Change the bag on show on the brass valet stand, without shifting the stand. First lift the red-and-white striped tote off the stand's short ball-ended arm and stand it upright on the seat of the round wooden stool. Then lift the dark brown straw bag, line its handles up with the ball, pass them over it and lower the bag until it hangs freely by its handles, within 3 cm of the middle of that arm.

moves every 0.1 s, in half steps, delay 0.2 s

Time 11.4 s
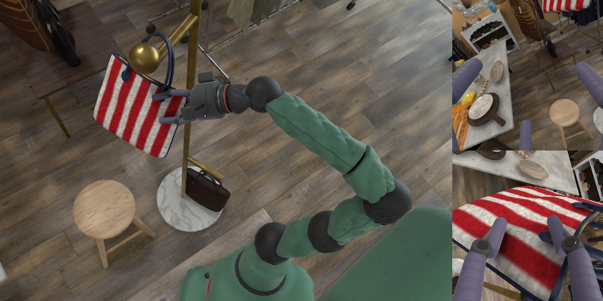C565 R486693365414549510454415526052e608681310 L479707254454514588588495547102e589691172

R481452464
R482454462502498501500
R480456461510498498500
R480462461518498494500
R477470458527498489500
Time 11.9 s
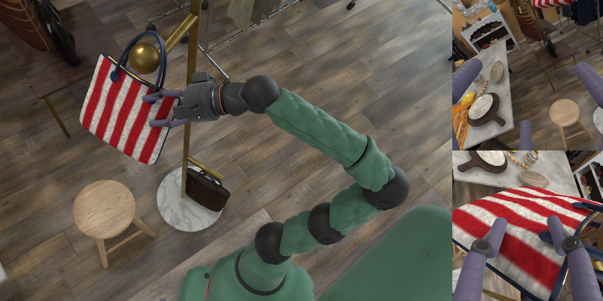C565 R482683358413548508456415530052e610683318 L479707254454514588588495547102e589691172

R476480457533498485500
R469494449537496483500
R463512447537492483500
R462542458534480487500
R464572478528468491500
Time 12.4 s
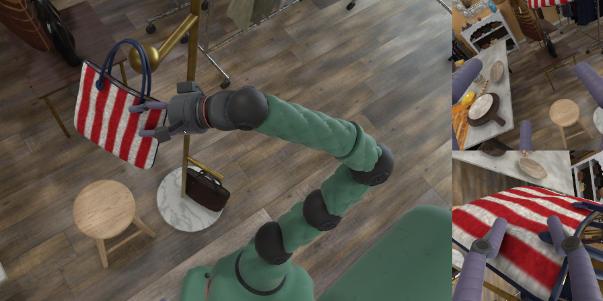C565 R476680349418555517446417512052e605685333 L479707254454514588588495547102e589691172

R467594496522460495500
R471604507519460495500
R469614513519460495500
R466624516518462497500
R467630522515468497500
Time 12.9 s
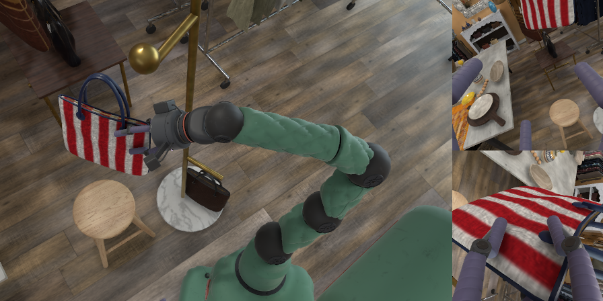C565 R468697345419558508441421483052e601683331 L479707254454514588588495547102e589691172

R469634526511474499500
R472634529510480500500
R473634530510482500500
R473632530510484500500
R473634530508482499500
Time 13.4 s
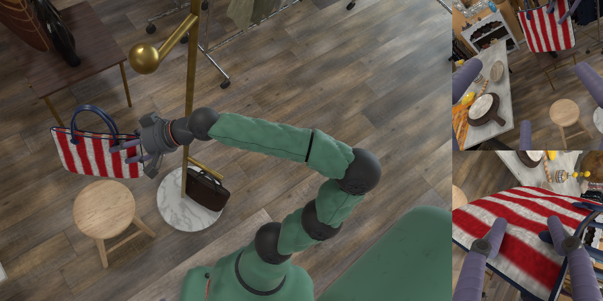C565 R461725350420560495446424463052e593679325 L479707254454514588588495547102e589691172

R473632530507482501500
R472634529507482501500
R471634526509484502500
R471634526509484502500
R471632523509484502500
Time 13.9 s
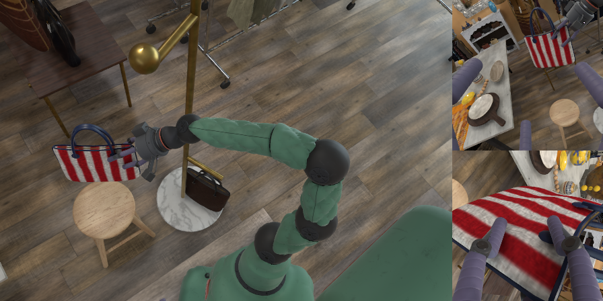C565 R454753356421560488451427452052e576680329 L479707254454514588588495547102e589691172

R470632522507484501500
R469632519506484502500e408558562
R468632518506484502500e410564563
R466632519506486502500e412576560
R465632518506488502500
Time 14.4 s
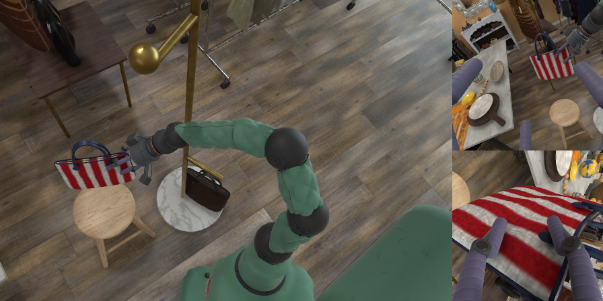C565 R447782361423561482458429444052e558689340 L479707254454514588588495547102e589691172

R465630518503490503500
R465632518503494503500
R465632518503496503500
R465630518503496503500
R465630518
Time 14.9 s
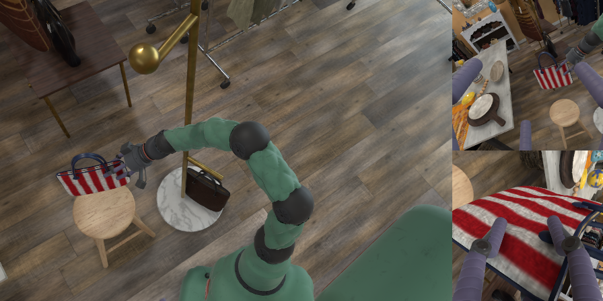C565 R440811366424561478462431439052e540707352 L479707254454514588588495547102e589691172

R465630518500496503500
R465630518
R464630519502498501500
R463628517502498501500
R463624517
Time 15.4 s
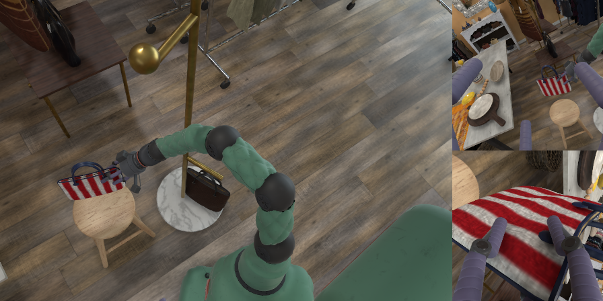C565 R432839370424561476464431437052e527730361 L479707254454514588588495547102e590691172

R467610515500498503500
R474592513
R481566508502498501500
R486544504502498501500
R490522502
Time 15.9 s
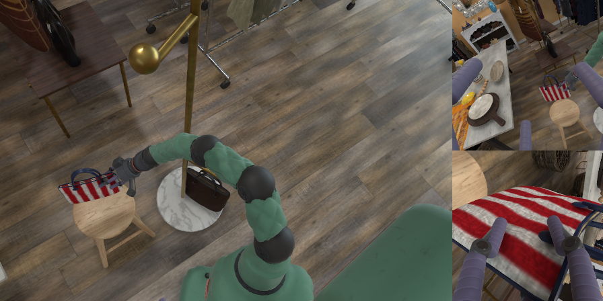C565 R425864374425561476465431436052e518754365 L479707254454514588588495547102e590691172

hold
R498498499500500503500
hold
hold
hold
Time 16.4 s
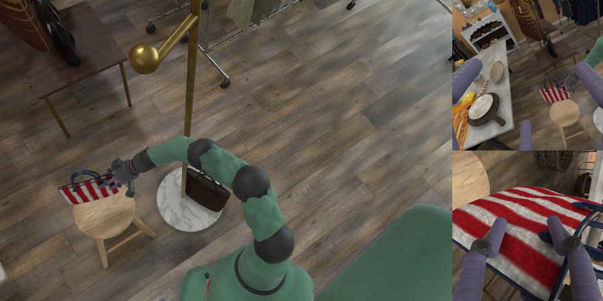C565 R424869375425561476465432436052e515761365 L479707254454514588588495547102e590691172

R501496498 L503500497
R501504498e496508505 L503508497e497510500
R501518498499500502500e496522505 L503522497e497524500
R503534497e497538503 L503536497e497540500
R501546498e499552502 L503550497e496548502
R503558500e498564499 L503560497e497552503
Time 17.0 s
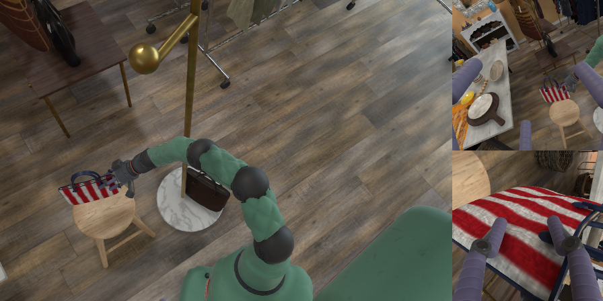C565 R424871375425561475465432436052e515762365 L479709254454514588588495547102e590692172

R503560500e498566499 L503562497e497552503
R503556500e498564499 L504558498e497554503
R501552498e498558499 L504554498e497550503
R501544498e498550499 L503546497e497548500
R501544498e500550500 L503548497e497548500
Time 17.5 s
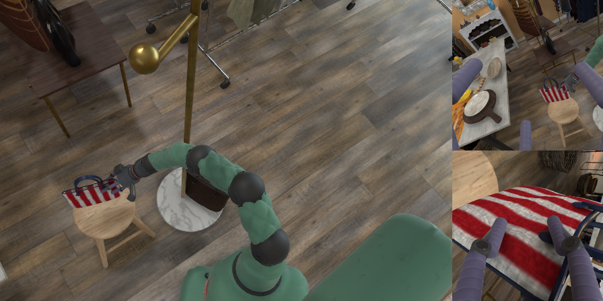C565 R424884375425561475465431436052e515774366 L479722254454514588588495547102e590703172

R501544498e501552498 L503550497e497550500
R501544498e501552498 L503550497e497552500
R501546498e501554498 L503548497e497552500
R501546498e500554500 L503548497e497552500
R501550498e500556500 L503552497e497550500
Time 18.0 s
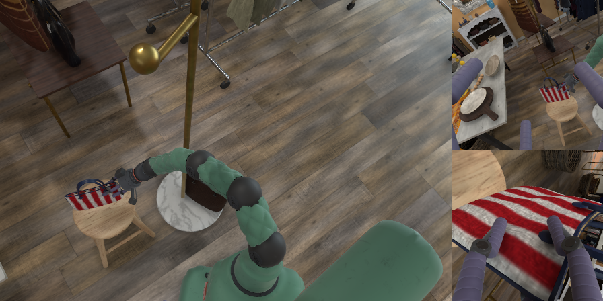C565 R424894375425561475465431436052e515785366 L479733254454514588588495547102e590714172

R501550498e500556500 L503552497e497552500
R501550498e500556500 L503552497e497554500
R501550498e501556498 L503552497e497554500
R503544500e501552498 L503548497e498556499
R503536500e501544498 L503540497e498556496
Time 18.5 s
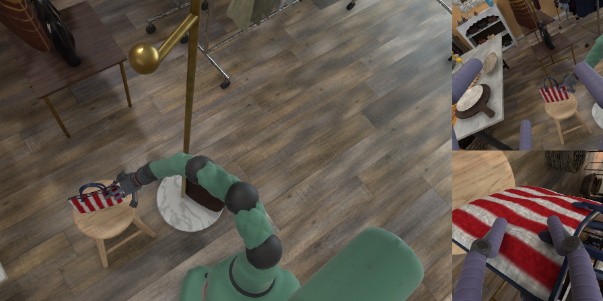C565 R424906374425561475465431436052e515796366 L479744254454514588588495547102e590725172

R501522498e501532498 L503526497e498542496
R501510498
hold
hold
hold
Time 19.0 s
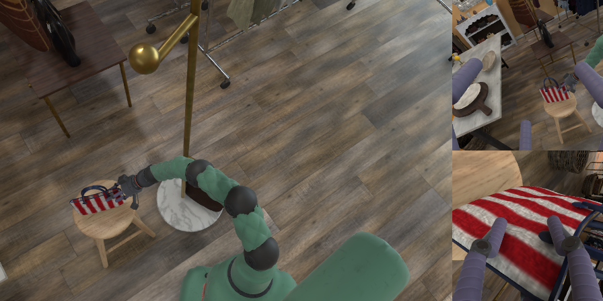C565 R424913374425561475465431436052e515804366 L479750254454514588588495547102e590735172

R501506498
R500516500
R502530501
R502540501500502503500
R503538500
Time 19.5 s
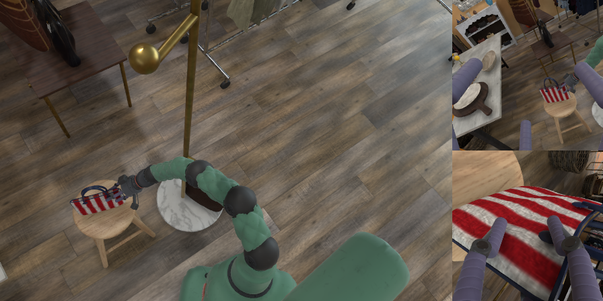C565 R424915375425561475465431436052e515806366 L479751254454514588588495547102e590735172

R503530500502502501540
R501516498502500501540
R500506500500500500540
R501500498500500500540
R501500498500500500540
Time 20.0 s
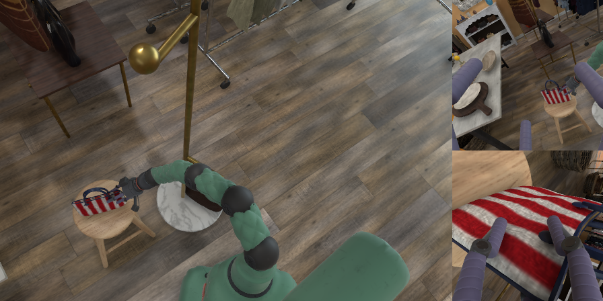C565 R424921375424561476465432436052e514813365 L479751254454514588588495547102e590735172

R501498498502500501536
hold
hold
hold
hold
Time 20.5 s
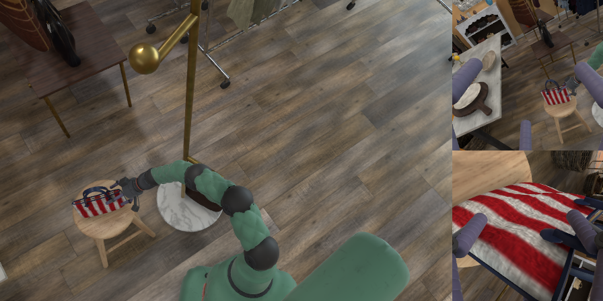C565 R424922375424561476465432436092e514813365 L479751254454514588588495547102e590735172

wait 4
R503494497
hold
hold
R501494498
hold
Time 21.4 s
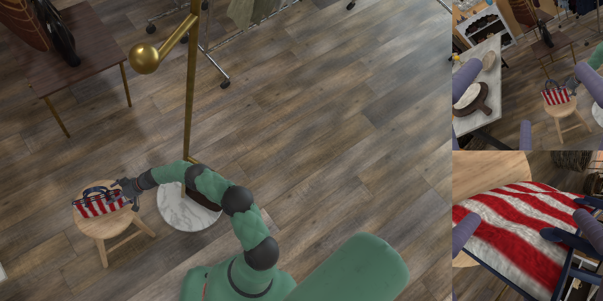C565 R424922375424561476465432436102e514813365 L479751254454514588588495547102e590735172

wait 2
R510490500
R522482505
R540466512
R556454517
R572442522498500499500
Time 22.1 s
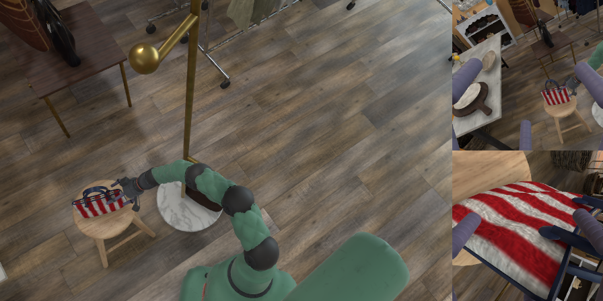C565 R425921375424561476465432436102e515812366 L479751254454514588588495547102e589735172

R588440525498502499500
R603452522498510499500
R615474516498518499500
R621510506498530499500
R622538499500538500500
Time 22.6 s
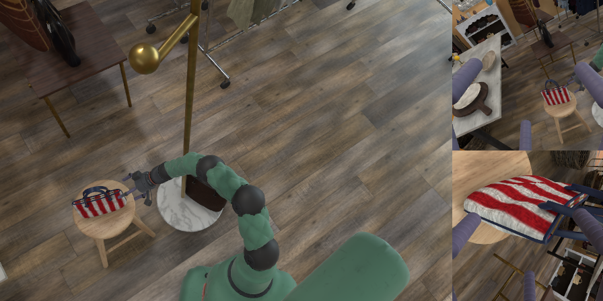C565 R440911380424561478464432437102e525799369 L479751254454514588588495547102e589735172

R622560493500544500500
R621568490500546500500
R620572489500548500500
R620572489501548498500
R621572490500548497500e547550487
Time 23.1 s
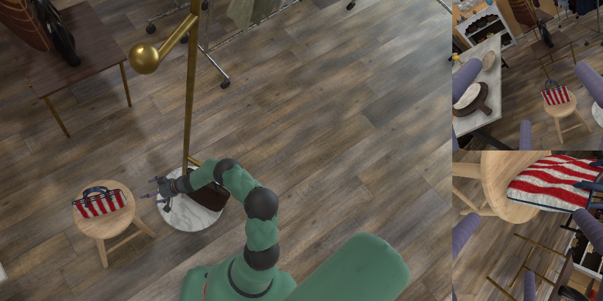C565 R465918380421561497449431449102e540799365 L479751254454514588588495547102e589735172

R622572493501546498500e545552498
R623572497500542500500e549560506
R625574501500538500500
R626570510500532500500
R625568514501526498500
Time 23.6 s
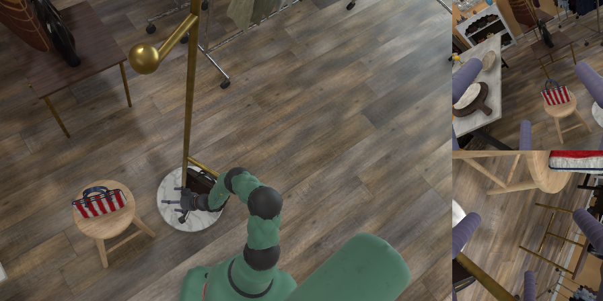C565 R490934378424561523435431468102e550810362 L479751254454514588588495547102e589735172

R624566518501520498500
R625566524501516498500
R624566528500512500500
R624564531500508500500
R624564534498506499500
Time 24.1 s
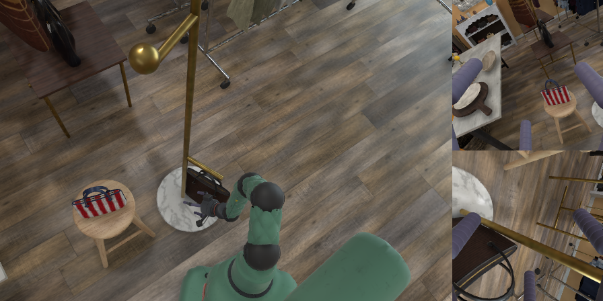C565 R515949381430561536430431480102e564824363 L479751254454514588588495547102e589735172

R624562534
R623562536500504497500
R623562536
R622562537
R616558538500502500500
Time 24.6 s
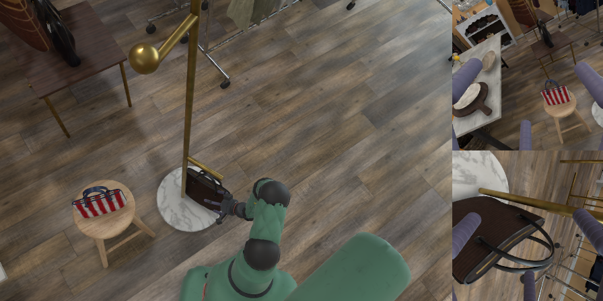C565 R541962388431561539429431484102e581838363 L479751254454514588588495547102e589735172

R604552533
R588544528
R566532520
R548522513
R528510507
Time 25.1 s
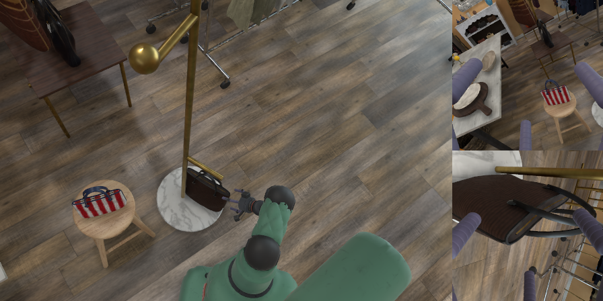C565 R564975396431561540430431484102e594852360 L479751254454514588588495547102e589735172

R513504503
hold
hold
hold
hold
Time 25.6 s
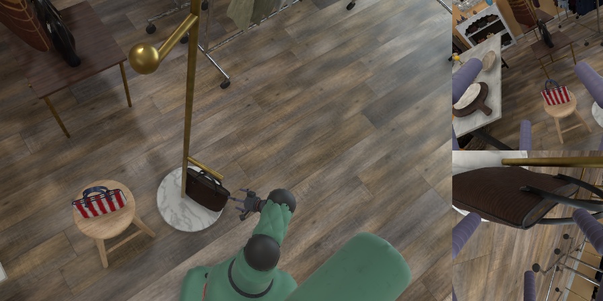C565 R570978397432561540429431485102e597856359 L479751254454514588588495547102e589735172

hold
hold
R499496502
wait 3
R498498499
hold
hold
R495502503
R485508509
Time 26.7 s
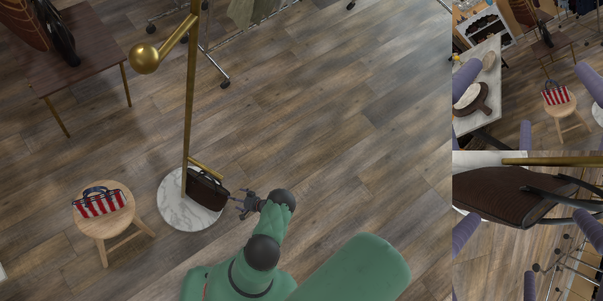C565 R570978398432561540429431485102e597855359 L479751254454514588588495547102e589735172

R472518516501500498500
R461528523
R450540529
R442546533
R444548531
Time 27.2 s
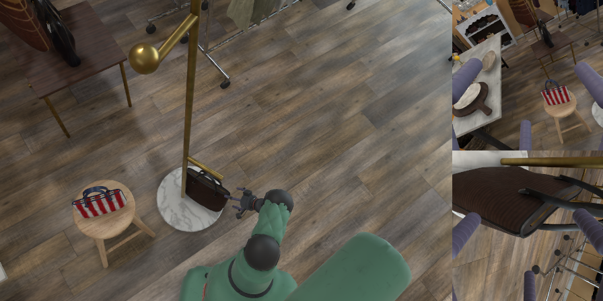C565 R565982401432562540429432484102e594859359 L479751254454514588588495547102e589735172

R448542530
R457536524
R465528521
R472522516
R477516512
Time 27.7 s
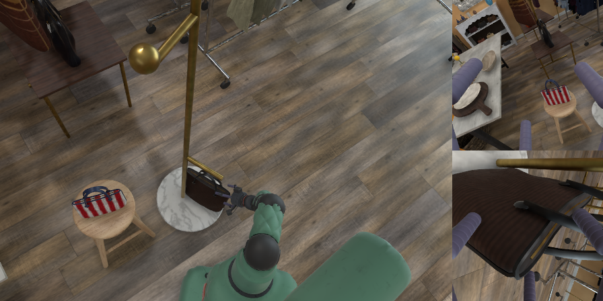C565 R554991407432562540429432484102e586870358 L479751254454514588588495547102e589735172

hold
hold
hold
R500498500500500500460
R500498500500500500460
R500498500500500500460
